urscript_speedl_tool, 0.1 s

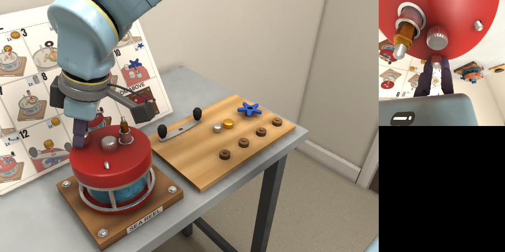R -178 316 403, -28 96 -1, 4 0 -100, 18. Camera 449, -1 59 81, 100 1 0

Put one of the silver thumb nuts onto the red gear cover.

speedl(in_tool([-0.008, 0.003, 0.003, 0.54, -0.01, 1.80]), a=5)
rq_move(255)
